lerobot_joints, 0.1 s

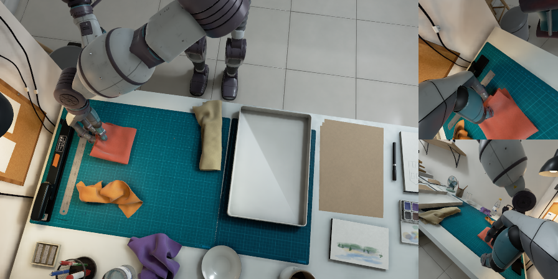R joints -13 27 17 133 51 -53 -9, 450 -302 133, 25 25 -94, 92 24 31, 30, tips 22 33 153, 30 83 155, 6 83 155. L joints 99 -19 -128 58 -93 45 163, 664 -319 43, 36 46 -81, 3 87 50, 0, tips 21 -49 153, 30 -71 155, 6 -68 155. Torso joints 529. Base. Camera 924 78 1038, -29 -3 -96, -14 99 1
{"right_j1.pos": -13.2, "right_j2.pos": 27.1, "right_j3.pos": 17.1, "right_j4.pos": 133.2, "right_j5.pos": 50.6, "right_j6.pos": -53.2, "right_j7.pos": -8.9, "right_grip.pos": 25, "right_thumb_x.pos": 21.6, "right_thumb_y.pos": 32.5, "right_thumb_z.pos": 153.2, "right_index_x.pos": 29.8, "right_index_y.pos": 83.4, "right_index_z.pos": 154.6, "right_middle_x.pos": 5.9, "right_middle_y.pos": 83.0, "right_middle_z.pos": 154.5, "left_j1.pos": 99.4, "left_j2.pos": -19.1, "left_j3.pos": -127.7, "left_j4.pos": 58.0, "left_j5.pos": -92.7, "left_j6.pos": 45.2, "left_j7.pos": 162.8, "left_grip.pos": 0, "left_thumb_x.pos": 21.4, "left_thumb_y.pos": -48.9, "left_thumb_z.pos": 153.4, "left_index_x.pos": 29.8, "left_index_y.pos": -70.5, "left_index_z.pos": 155.1, "left_middle_x.pos": 5.6, "left_middle_y.pos": -68.5, "left_middle_z.pos": 154.7, "t1.pos": 528.6, "forward.pos": 0.0, "left.pos": 0.0, "turn_left.pos": 0.0}

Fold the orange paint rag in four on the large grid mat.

{"right_j1.pos": -13.1, "right_j2.pos": 27.1, "right_j3.pos": 17.1, "right_j4.pos": 133.3, "right_j5.pos": 50.6, "right_j6.pos": -53.2, "right_j7.pos": -8.8, "right_grip.pos": 26, "right_thumb_x.pos": 21.3, "right_thumb_y.pos": 33.2, "right_thumb_z.pos": 153.2, "right_index_x.pos": 29.7, "right_index_y.pos": 82.7, "right_index_z.pos": 154.5, "right_middle_x.pos": 6.0, "right_middle_y.pos": 83.1, "right_middle_z.pos": 154.5, "left_j1.pos": 98.8, "left_j2.pos": -18.3, "left_j3.pos": -125.9, "left_j4.pos": 58.4, "left_j5.pos": -94.7, "left_j6.pos": 46.2, "left_j7.pos": 162.9, "left_grip.pos": 1, "left_thumb_x.pos": 21.5, "left_thumb_y.pos": -46.3, "left_thumb_z.pos": 152.9, "left_index_x.pos": 29.8, "left_index_y.pos": -70.6, "left_index_z.pos": 154.6, "left_middle_x.pos": 5.7, "left_middle_y.pos": -68.9, "left_middle_z.pos": 154.8, "t1.pos": 528.1, "forward.pos": 0.1, "left.pos": 0.2, "turn_left.pos": 0.0}
